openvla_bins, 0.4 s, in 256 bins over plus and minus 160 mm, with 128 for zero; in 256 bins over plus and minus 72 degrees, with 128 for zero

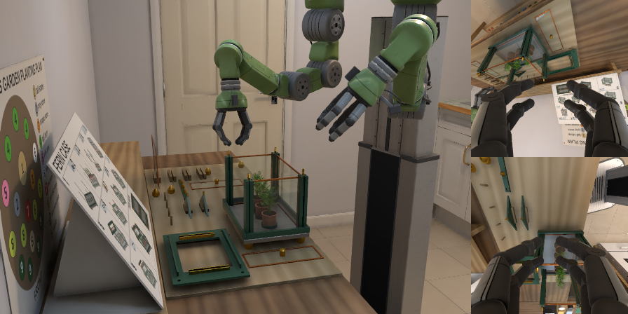R -7 -49 1387, 5 99 10, 97 -7 24, 20, tips 18 -18 146, 18 18 146, -18 18 146, -18 -18 146. L 205 -67 1027, -63 71 33, -20 26 -94, 52, tips 18 34 147, 18 -33 146, -18 -33 146, -18 34 146. Base. Camera 550, -1 -96 -27

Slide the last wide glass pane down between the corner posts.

72 114 179 133 128 129 42 128 128 128 128 128 128 128 128 128 128 128 128 128 128 128 128 128 128 105 128 128 128 128 128 128 128 128 128 128 128 128 128 128 128
